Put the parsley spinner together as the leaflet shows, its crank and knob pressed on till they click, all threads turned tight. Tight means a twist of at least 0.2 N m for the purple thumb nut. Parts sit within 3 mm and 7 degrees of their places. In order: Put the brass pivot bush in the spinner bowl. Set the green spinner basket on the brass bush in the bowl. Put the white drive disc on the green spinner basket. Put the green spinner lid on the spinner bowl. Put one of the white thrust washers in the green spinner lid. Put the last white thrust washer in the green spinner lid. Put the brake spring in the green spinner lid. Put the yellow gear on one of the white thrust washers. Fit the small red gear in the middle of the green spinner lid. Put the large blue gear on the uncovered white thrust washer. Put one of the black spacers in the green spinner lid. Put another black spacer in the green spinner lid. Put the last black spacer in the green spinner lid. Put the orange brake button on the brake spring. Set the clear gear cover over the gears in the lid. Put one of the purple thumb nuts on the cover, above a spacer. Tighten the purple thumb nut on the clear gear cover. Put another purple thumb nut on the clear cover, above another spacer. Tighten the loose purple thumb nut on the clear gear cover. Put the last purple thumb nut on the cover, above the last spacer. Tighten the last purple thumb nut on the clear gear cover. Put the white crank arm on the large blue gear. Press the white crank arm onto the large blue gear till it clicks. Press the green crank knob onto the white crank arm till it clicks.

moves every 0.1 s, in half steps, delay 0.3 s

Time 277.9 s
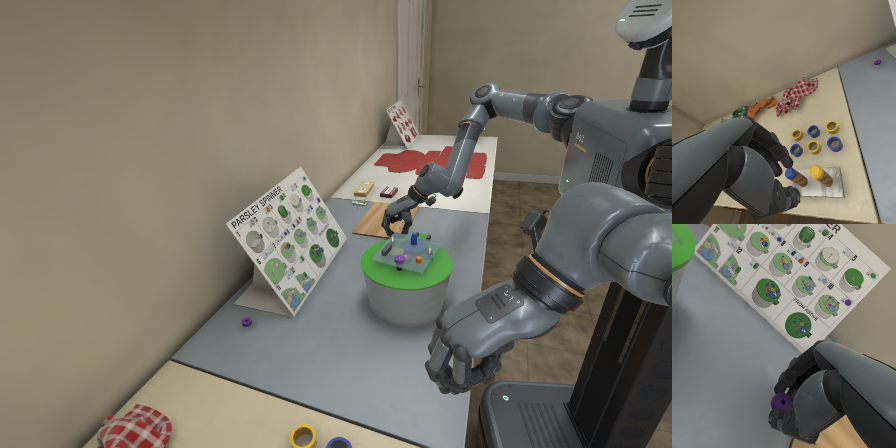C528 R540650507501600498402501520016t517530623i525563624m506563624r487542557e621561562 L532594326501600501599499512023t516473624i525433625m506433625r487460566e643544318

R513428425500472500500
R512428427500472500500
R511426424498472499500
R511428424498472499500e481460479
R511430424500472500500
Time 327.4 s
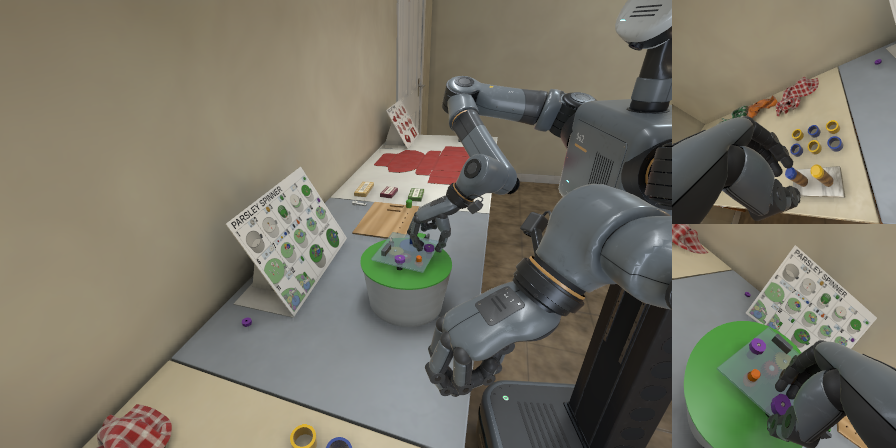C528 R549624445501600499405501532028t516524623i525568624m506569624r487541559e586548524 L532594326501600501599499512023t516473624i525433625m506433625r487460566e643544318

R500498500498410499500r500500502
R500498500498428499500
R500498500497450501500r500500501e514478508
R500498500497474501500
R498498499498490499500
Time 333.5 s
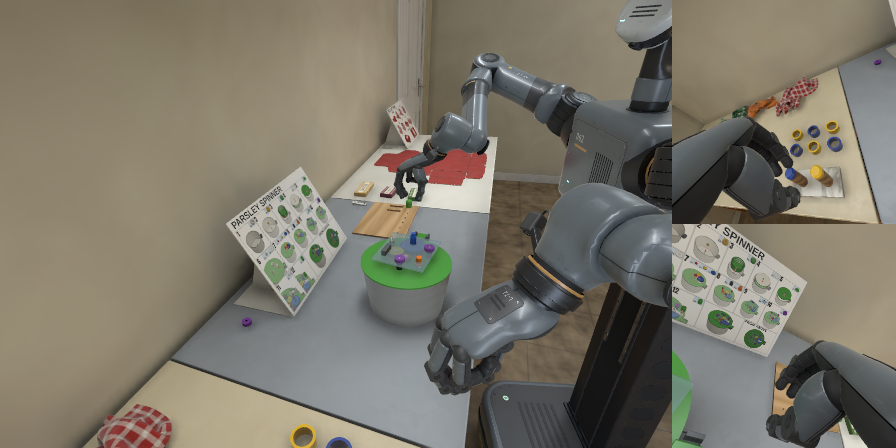C528 R547610497501600498425502566031t517523623i526570625m506570625r487540566e613537552 L532594326501600501599499512023t516473624i525433625m506433625r487460566e643544318

R514492602500480500500
R517492601500480500500
R519492600500482500500
R522490599500482500500
R524490600500480500500
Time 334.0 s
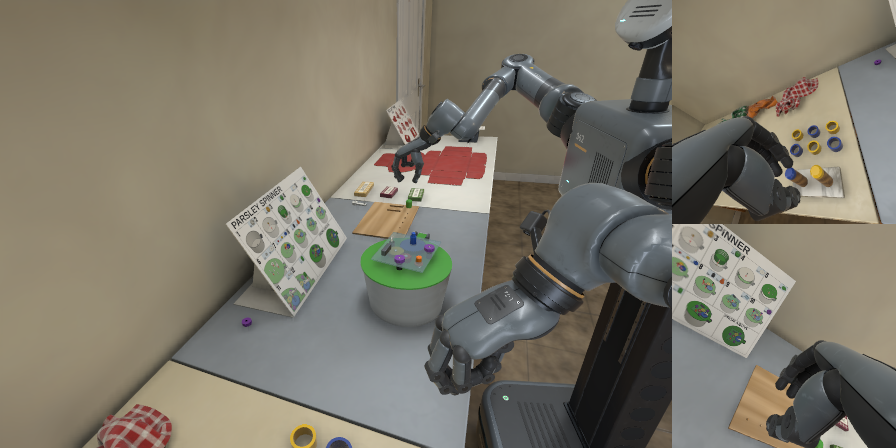C528 R549608522501600499415501552031t517523623i526570625m506570625r487540566e642540564 L532594326501600501599499512023t516473624i525433625m506433625r487460566e643544318

R525492598500480500500
R528492600500482500500e563512491
R532492597500482500500
R533492595500482500500
R533492593503482499500
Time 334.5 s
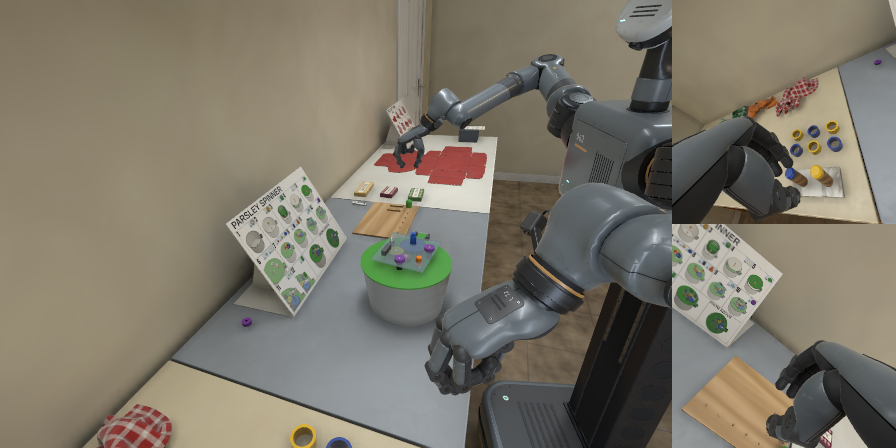C528 R556606552500600498406501534031t517523623i526570625m506570625r487540566e665542564 L532594326501600501599499512023t516473624i525433625m506433625r487460566e643544318

R533492584503482499500
R530494572500484500500
R523494558500488500500
R516496542500492500500e506512501
R510498522e504506500
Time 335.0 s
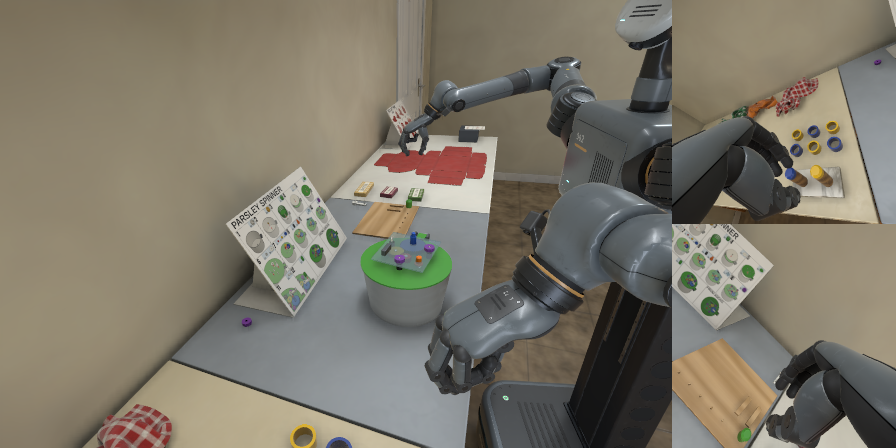C528 R565604577500600499402500519031t517523623i526570625m506570625r487540566e677545561 L532594326501600501599499512023t516473624i525433625m506433625r487460566e643544318

Re500502500
hold
hold
hold
hold
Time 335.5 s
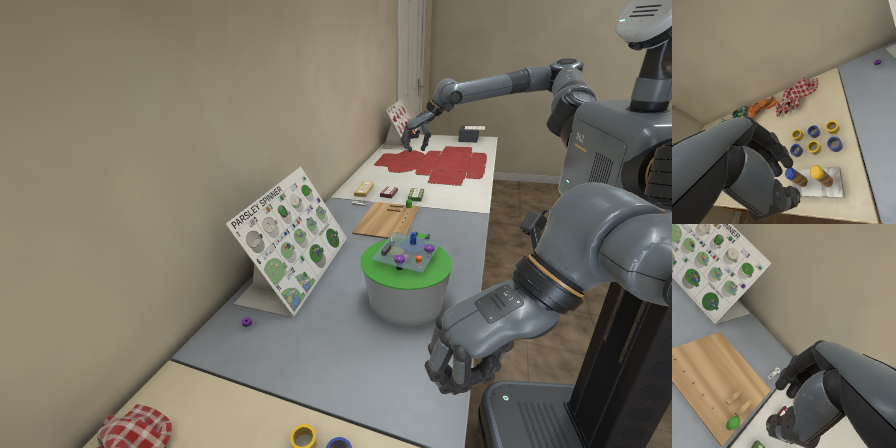C528 R568603584500600499401500514031t517523623i526570625m506570625r487540566e679546561 L532594326501600501599499512023t516473624i525433625m506433625r487460566e643544318

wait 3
L499498502502500501500
L489488515507498505500
L471470535517492512500
R502502501 L450450563531488520500e479486502
L435428589546484529500e476478505
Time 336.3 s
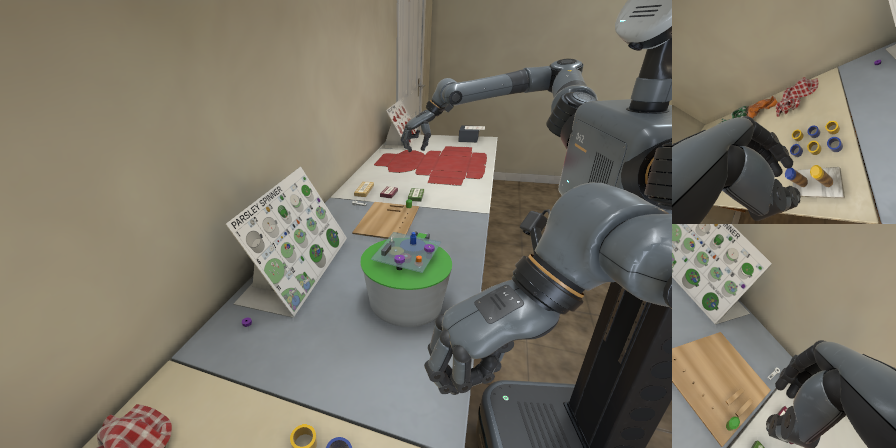C528 R568603584500600499401500514031t517523623i526570625m506570625r487540566e679546561 L532594326501600501599499512023t516473624i525433625m506433625r487460566e643544318

L427408612563480532500e470482504
L423386630578480532500e462490503
L426366638594478530500e456492505
L437354634610478524500e454496506
L448346619622480516500
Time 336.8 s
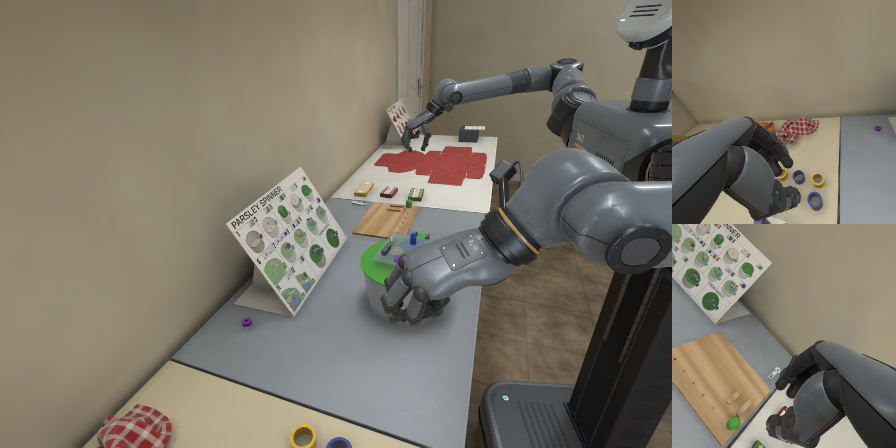C528 R568603584500600499401500514031t517523623i526570625m506570625r487540566e679546561 L517578347479592534596512527023t517473624i525433625m506433625r487460566e637541319

L457344593631482509500
L465354559635486500500e454518501
L471372522636488494500e457524503
L474392491638488489500
L478420466624490487500
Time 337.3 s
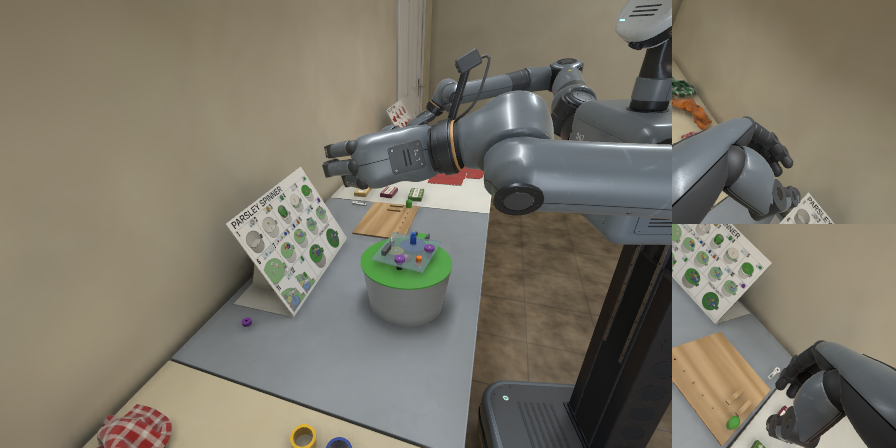C528 R568603584500600499401500514031t517523623i526570625m506570625r487540566e679546561 L500536382454515588587486548023t517473624i525433625m506433625r487460566e624540320

L481448454608494488500
L482470451590494489500
L486486457568494490500
L493494471544496493500e491514500
L497498486521498496500e496512498
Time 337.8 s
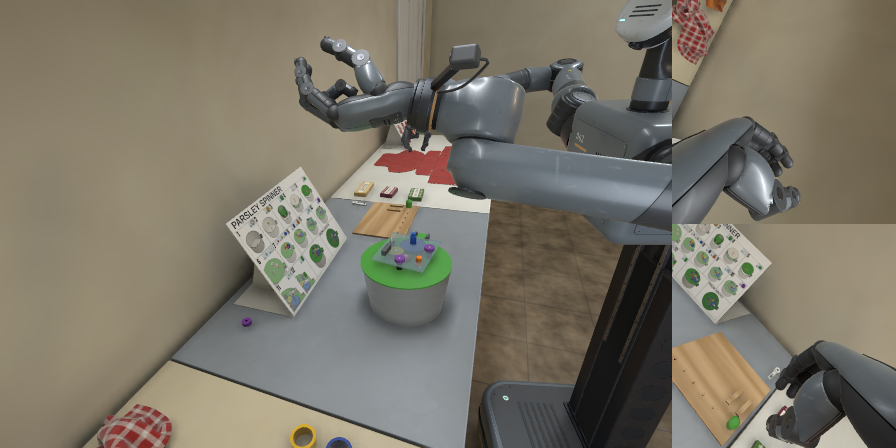C528 R568603584500600499401500514031t517523623i526570625m506570625r487540566e679546561 L492507378443433548579439508023t517473624i525433625m506433625r487460566e615547320

L500498496507500499500
hold
hold
hold
hold
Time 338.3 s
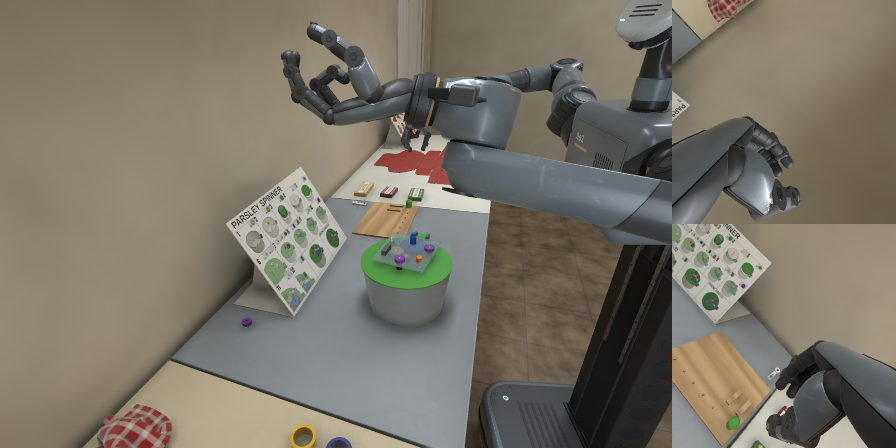C528 R568603584500600499401500514031t517523623i526570625m506570625r487540566e679546561 L490505370438424520575435487023t517473624i525433625m506433625r487460566e613551320

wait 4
L500498496509500500500
L499496487526500496500
L498498475547500492500
L497500462568500490500e489526500
L497510446584498487500e490536498
L499528432601496483500e492538499
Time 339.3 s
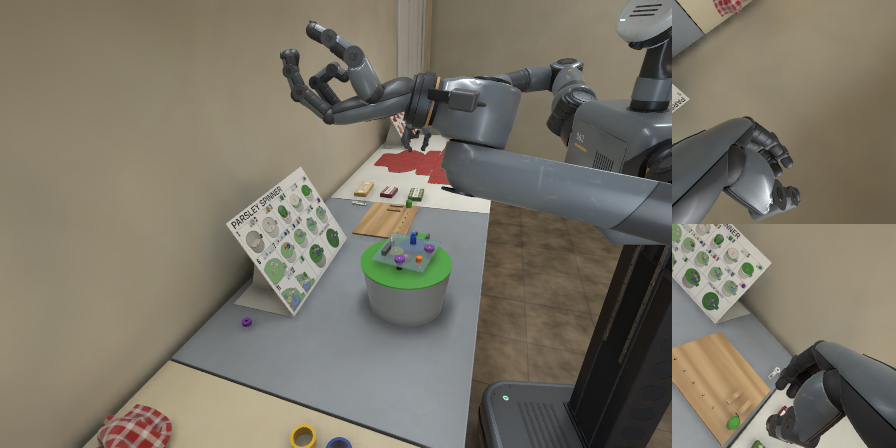C528 R568603584500600499401500514031t517523623i526570625m506570625r487540566e679546561 L490505368437423513574436482023t517473624i525433625m506433625r487460566e612551320

L503546423613494482500e495546498
L507566418623492479500e497554497
L515588415630488476500e503554497
L525616413637480472500e511556496
L535646410639470467500e522558494
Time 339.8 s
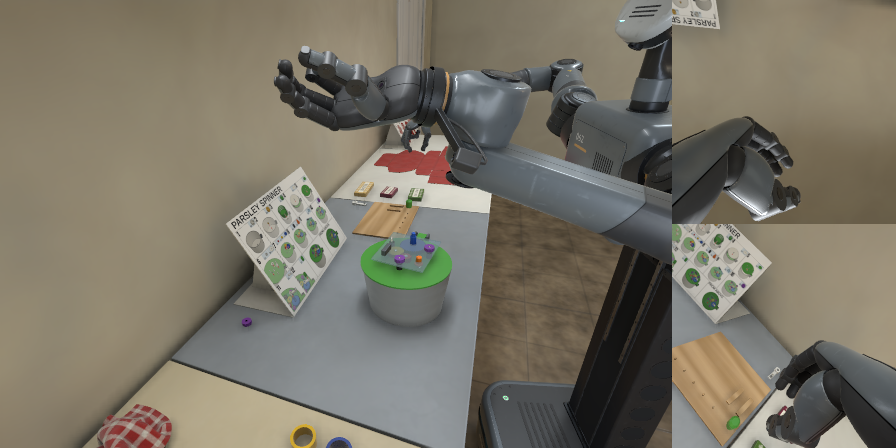C528 R568603584500600499401500514031t517523623i526570625m506570625r487540566e679546561 L489511350428448454568462438023t517473624i525433625m506433625r487460566e611560320

L547670413635462461500e531556494
L561678422626454457500e537552495
L575672434612448453500e542544494
L582646453596448455500e542532494
L581616470579452460500e539524495
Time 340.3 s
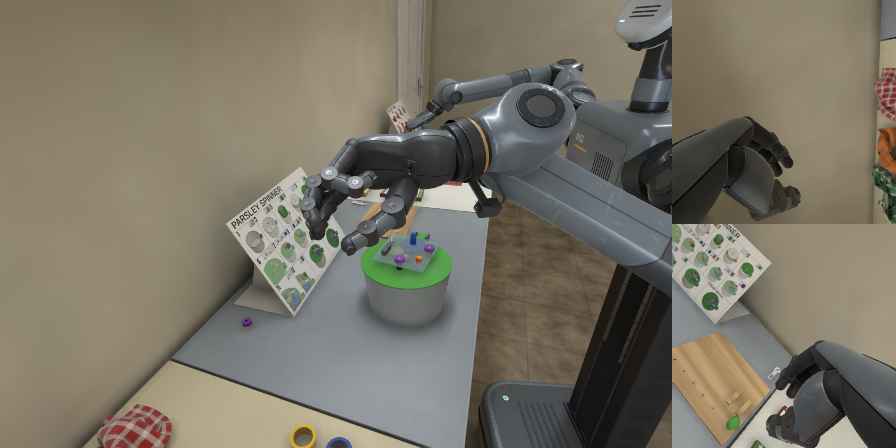C528 R568603584500600499401500514031t517523623i526570625m506570625r487540566e679546561 L496543328439539431579521442023t517473624i525433625m506433625r487460566e615576319

L572586481560460467500e535516496
L556558487544470474500e528510497
L536534494528480482500
L516516498513490490500
L504506500
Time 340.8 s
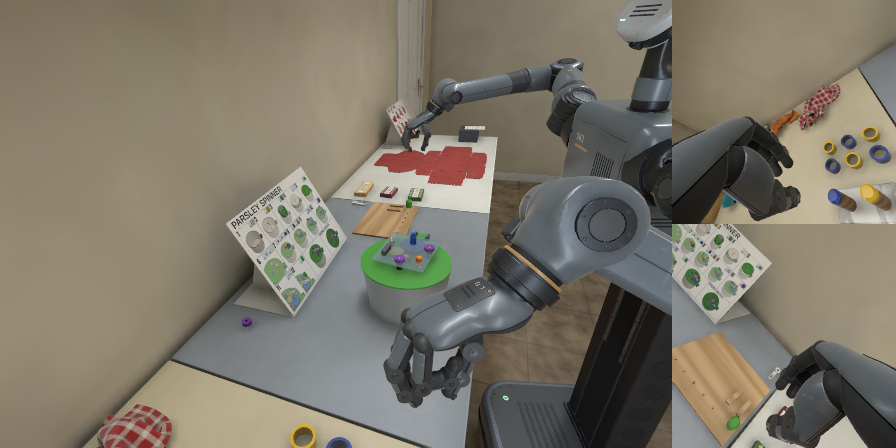C528 R568603584500600499401500514031t517523623i526570625m506570625r487540566e679546561 L520587316491599487599510508023t517473624i525433625m506433625r487460566e627586317

hold
L501500498
hold
B500500496
B502500487
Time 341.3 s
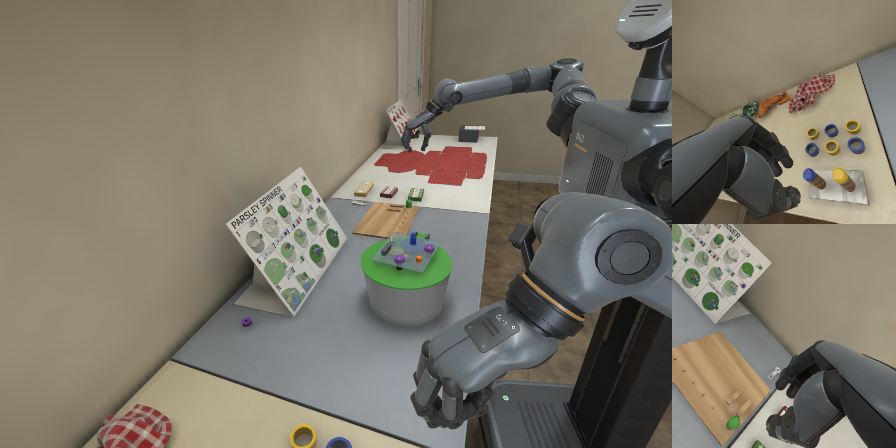C528 R568603584500600499401500514031t517523623i526570625m506570625r487540566e679546561 L525592316500600500598500518023t517473624i525433625m506433625r487460566e629587317

B503500473
L498500505 B505500459
R500502504 B506500448
R503500503 L498498505 B507500439
R504500502 B508499434
B509499429
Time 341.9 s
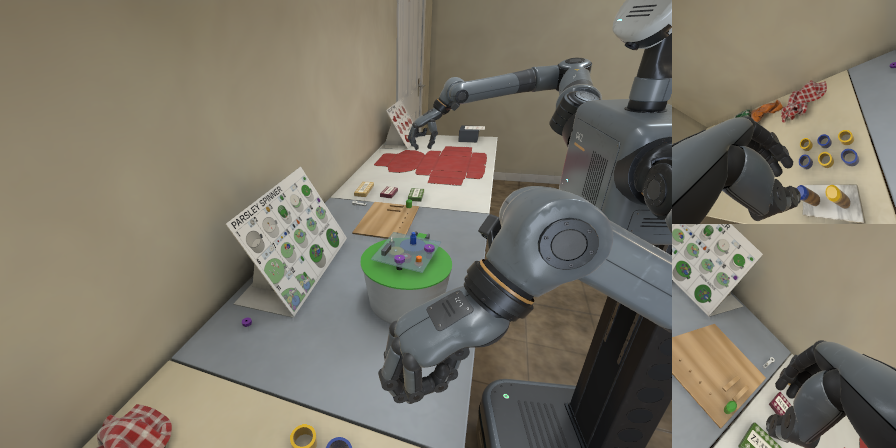C528 R578603591500600499402500521031t517523623i526570625m506570625r487540566e686546560 L515592326500600500599500511023t517473624i525433625m506433625r487460566e618587321

B509499428
L499500502 B508499430
B508499433
B507499440
B506499449
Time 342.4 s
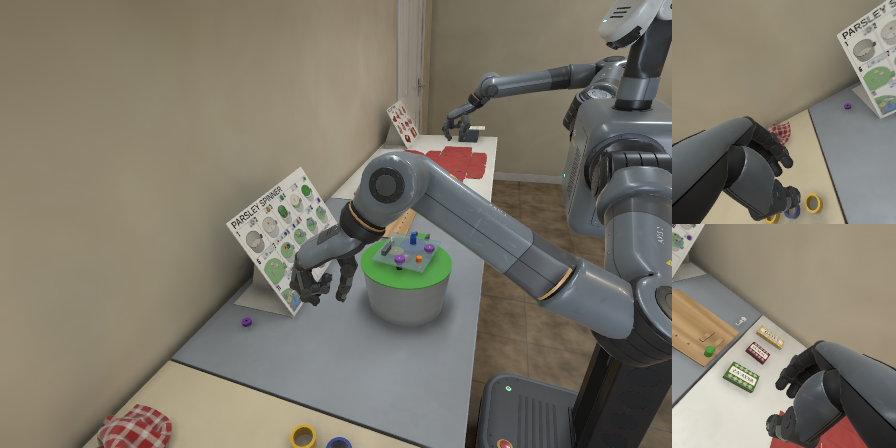C528 R612603609499600499410500543031t517523623i526570625m506570625r487540566e713546552 L489592366500600500599500488023t517473624i525433625m506433625r487460566e585587338

L502500496 B504500460
R498498499 L500500496 B503500472
L500500496 B501500485
R496498498 L500500496
hold
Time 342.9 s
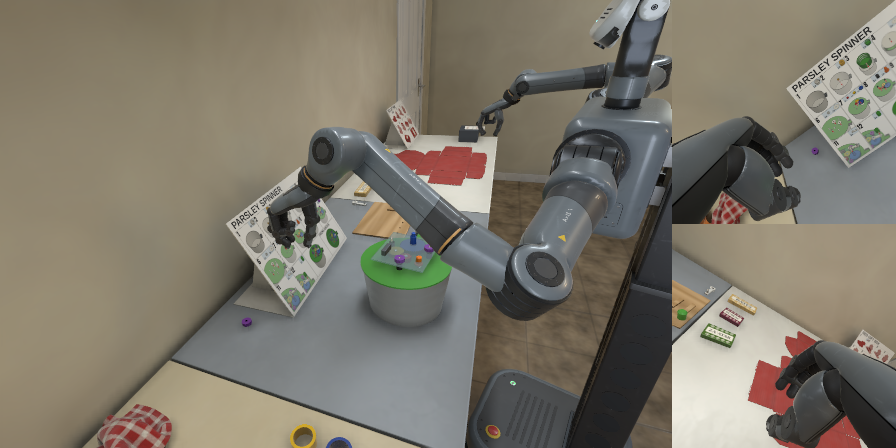C528 R650603618499600499423500564031t517523623i526570625m506570625r487540566e732546540 L473592412500600500593500464023t517473624i525433625m506433625r487460566e562587359

hold
hold
hold
B500500500
R500510500e500510500 L500510500e500510500
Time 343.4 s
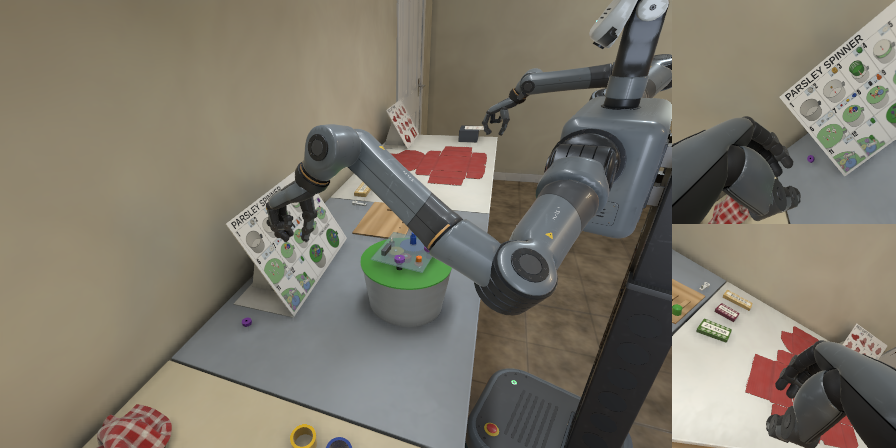C528 R653603618499600499424500565031t517523623i526570625m506570625r487540566e734546539 L472592416500600500592500462023t517473624i525433625m506433625r487460566e559587362

R500524500e500526500 L501524498e500524500
R500538500e500536500 L500540500e500538500
R500550500e500540500 L499550502e502546501
R500550500e500540500 L500548500e503544499
R500542500e500540500 L500542500e503542499
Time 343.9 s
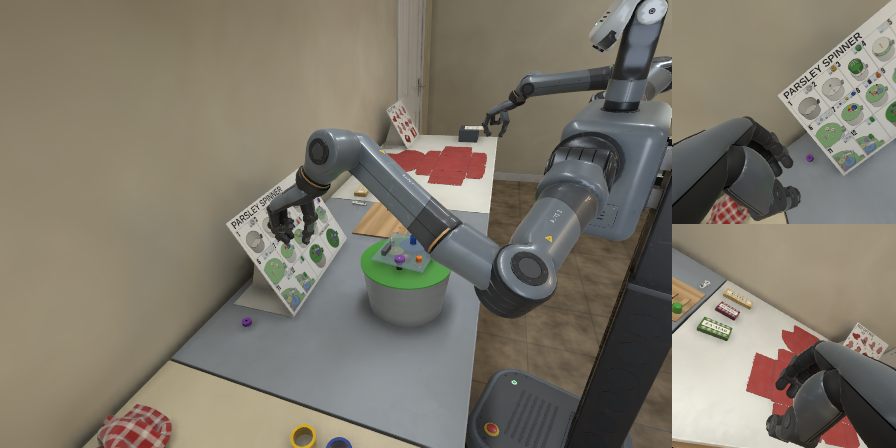C528 R654606619499600499424500565031t517523623i526570625m506570625r487540566e734548539 L472595416500600500592500462023t517473624i525433625m506433625r487460566e560589362

R500540500e500540500 L501540498e500540500
R500538500e500540500 L500540500e500540500
R500538500e500540500 L500538500e500538500
R500536500e500538500 L500536500e500538500
R500534500e500538500 L500534500e498536499
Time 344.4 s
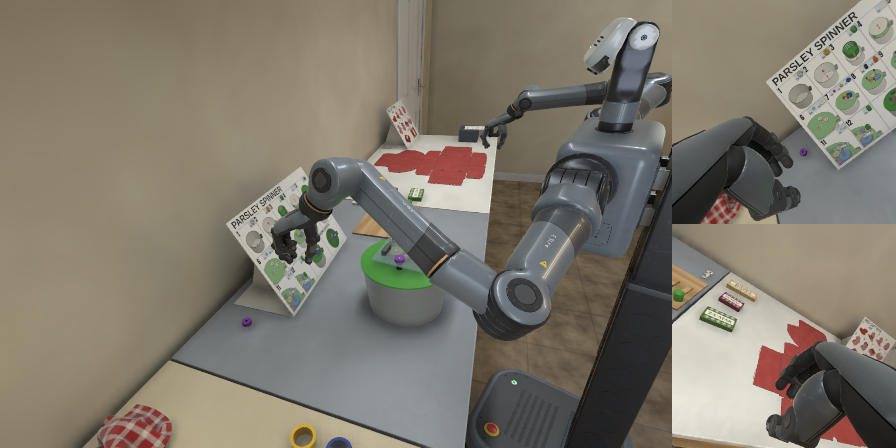C528 R654618619499600499424500565031t517523623i526570625m506570625r487540566e734559539 L472607416500600500592500462023t517473624i525433625m506433625r487460566e560601361

R500526500e501540498 L500526500e496532500
R500512500e501524498 Le497518501
hold
hold
hold
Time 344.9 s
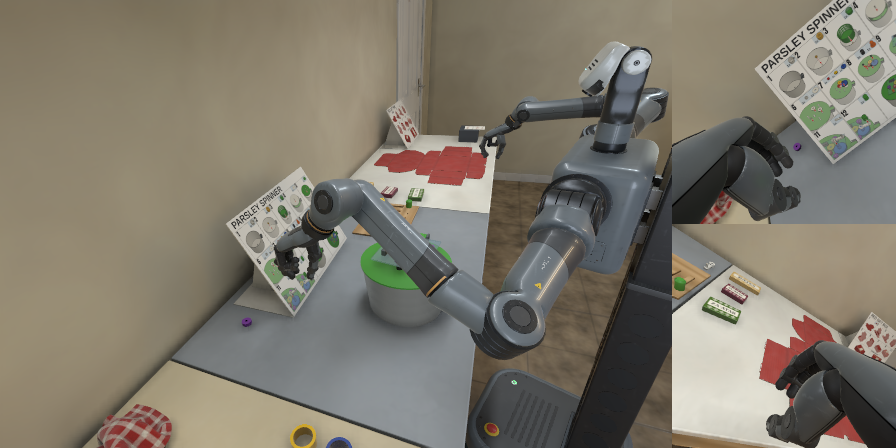C528 R654627619499600499424500565031t517523623i526570625m506570625r487540566e734570539 L472616416500600500592500462023t517473624i525433625m506433625r487460566e560611361

hold
L496484500t500502500i500499500m500499500
L489470504t500507500i501493500m500493500
L466482513500498500500
L441510520500494500500
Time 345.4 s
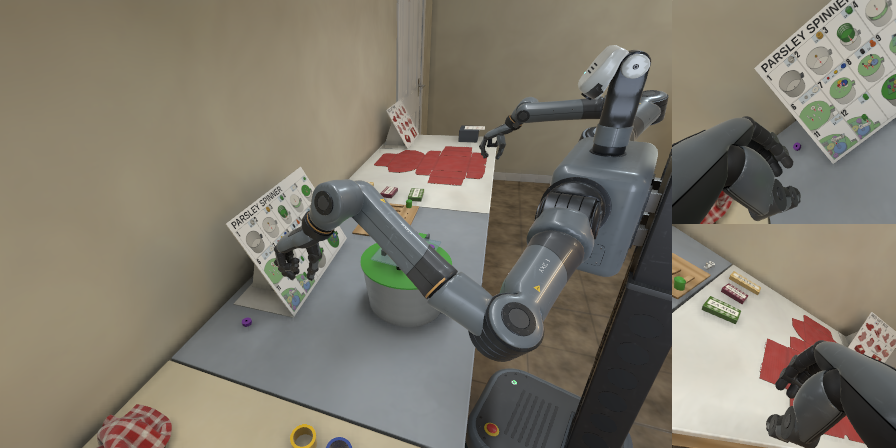C528 R654628619499600499424500565031t517523623i526570625m506570625r487540566e734571539 L472617416500600500592500462023t517473624i525433625m506433625r487460566e559612362

L431540522500494500500i500499500
L433562523500496500500
L436570522502496501500
L438572521502494501500
L438572523
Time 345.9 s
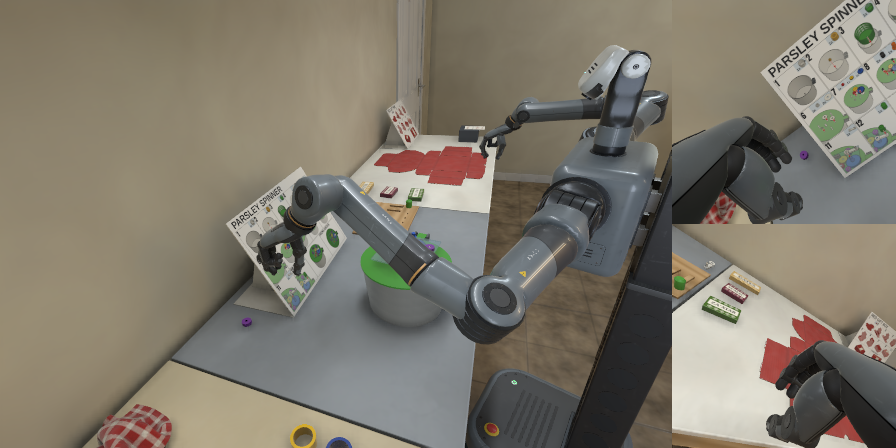C528 R654628619499600499424500565031t517523623i526570625m506570625r487540566e734571539 L461617420501600500593499464037t516479624i526426625m506426625r487460566e553605367

L438572523499496502500
L438572523499494502500
L440570522
L445562520501496503500
L453554517
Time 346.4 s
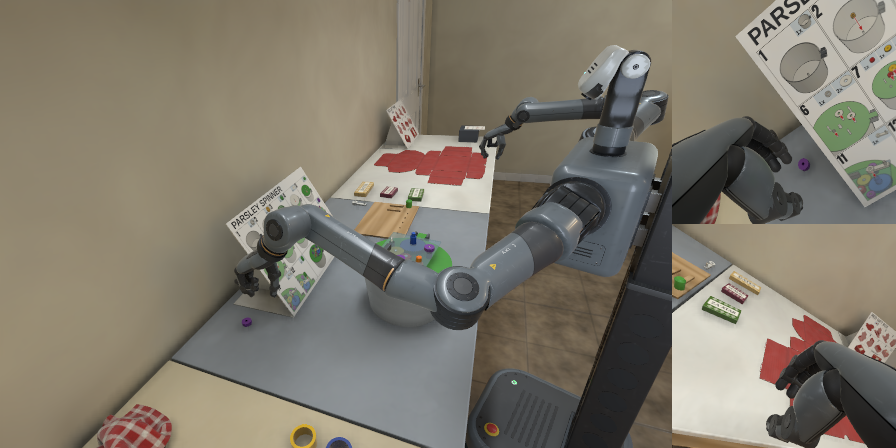C528 R654628619499600499424500565031t517523623i526570625m506570625r487540566e734571539 L446634425502600500595498468037t516480624i526427625m506426625r487460566e545610380

L465544515499498502500
L473532512499498502500
L486516507
hold
L500500500
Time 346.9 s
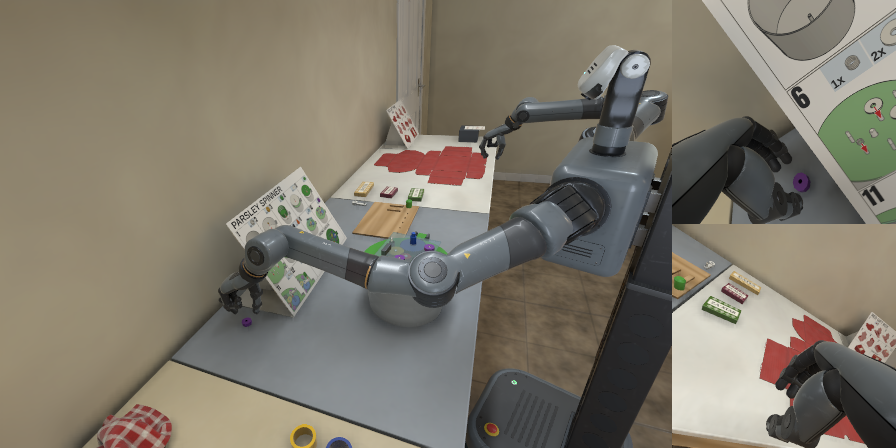C528 R653628619499600499424500565031t517523623i526570625m506570625r487540566e734571539 L430651430502600501596498472037t516480624i526427625m506426625r487460566e538612397

hold
hold
hold
hold
L499500497
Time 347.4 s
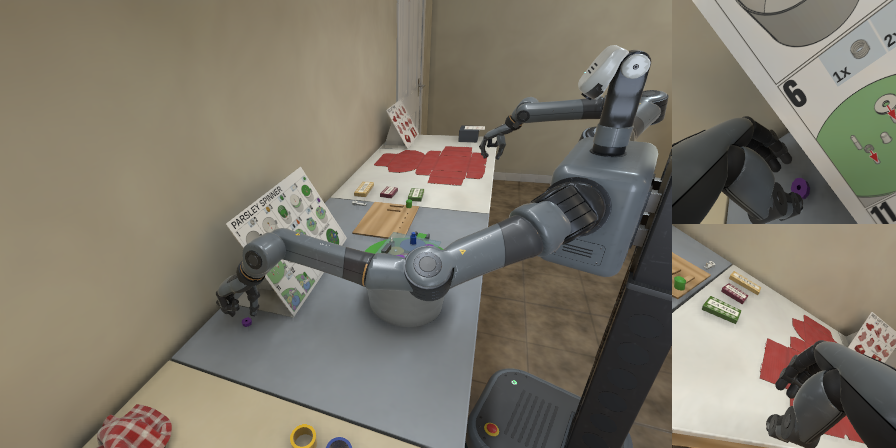C528 R654628619499600499424500565031t517523623i526570625m506570625r487540566e734571539 L428653431501600501596499472037t516480624i526427625m506426625r487460566e537611401

hold
hold
L500500500
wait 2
L500516500
L502532501
L502534501
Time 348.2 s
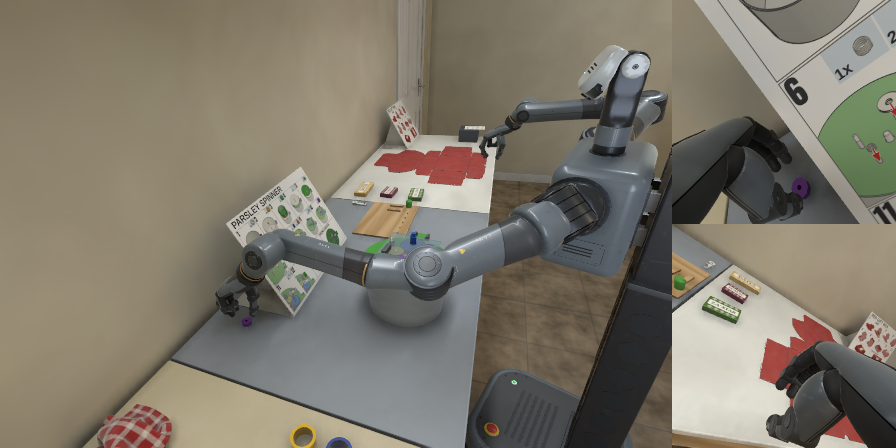C528 R653628619499600499424500565031t517523623i526570625m506570625r487540566e734571539 L428654431501600501596499472037t516480624i526427625m506426625r487460566e537611401

L503526499
L501520498
L500516500
hold
L500502500
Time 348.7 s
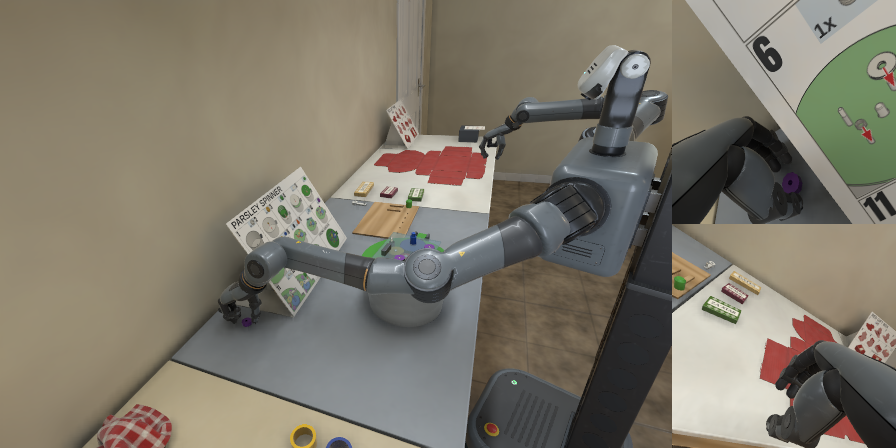C528 R653628619499600499424500565031t517523623i526570625m506570625r487540566e734571539 L429660431501600501596499472037t516480624i526427625m506426625r487460566e538614401

Lt500496500i500503500m500503500
Lt500494500i499506500m500505500
Lt500494500m500505500
Lt500495500i499506500m500505500
Lt500495500i499506500m500505500
